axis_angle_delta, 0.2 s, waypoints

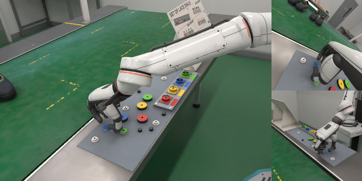R 684 464 12, 4 -1 -100, 100 -4 4, 19, tips 24 38 154, 24 95 156, 9 61 105, -14 57 94, -31 56 85. Camera 184 839 551, 57 -61 -55, -76 -65 -6

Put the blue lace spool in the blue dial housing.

position: 0.0 0.0 -0.5; gripper: 1.3; thumb: 0.1 0.5 0.0; index: 0.1 -0.5 0.0; middle: 0.0 0.0 0.0; ring: 0.0 0.0 0.0; little: 0.1 0.0 0.0
